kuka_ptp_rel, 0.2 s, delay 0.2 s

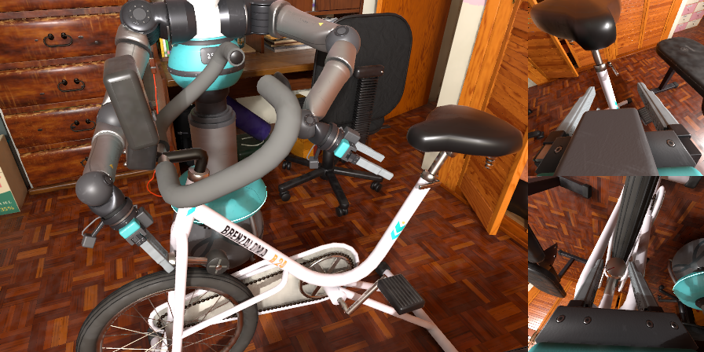R joints 38 23 -9 51 -128 84 74, 510 -233 540, 16 46 -87, -98 -6 -21, 46. L joints 84 31 -117 85 -142 100 -46, 509 319 675, 34 81 -48, 93 -37 2, 80. Torso joints 19. Camera 1166 -225 1151, -80 28 -53, 34 94 -1

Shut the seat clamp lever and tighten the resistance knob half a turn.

R: PTP_REL {A1 -0.14, A2 0.68, A3 0.21, A4 1.25, A5 0.38, A6 1.03, A7 0.49}
R: GRIP(55.8)
